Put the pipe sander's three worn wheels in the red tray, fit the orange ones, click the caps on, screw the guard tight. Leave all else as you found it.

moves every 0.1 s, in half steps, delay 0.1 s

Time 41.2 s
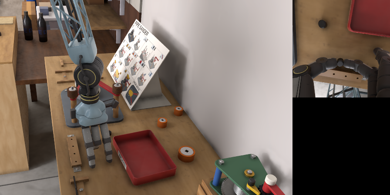C530 R466676467500600500549500413013t500478658i530595677m500514660r470599675e426498462

hold
Ri500506497r500505497
Ri500506497r500505497
Ri500506497r500505497
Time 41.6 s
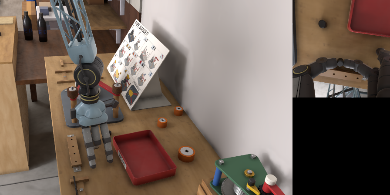C530 R466676468500600500549500413013t500478658i530601674m500514660r470605672e426498462

Ri500505497r500505496
Ri500505497r500504497
hold
hold
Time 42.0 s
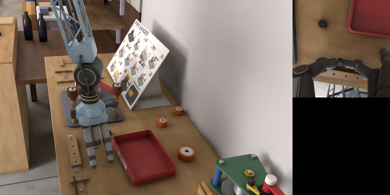C530 R466676468500600500549500413013t500478658i530608670m500514660r470611668e426498462

R500506500i500507495r500507495
R500514500i500507495r500507495
R500520500i500507495r500506495
R500520500i500506495
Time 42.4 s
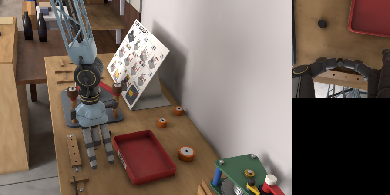C530 R466677468500600500549500413013t500478658i530614666m500514660r470617664e427499463

R499518498r500503498
R500516500i500503497r500503498
R500510500
Ri500506494r500503498
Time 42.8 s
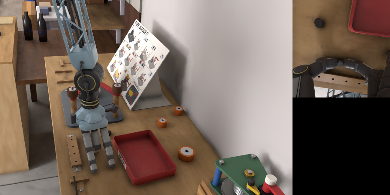C530 R466681467500600500549500413013t500478658i530619661m500515660r470618663e431502463

Ri500506495r500502498
Ri500504497r500502498
Rt500503499i500500501m500494497
Rt500501499i500497502m500498499r500502499
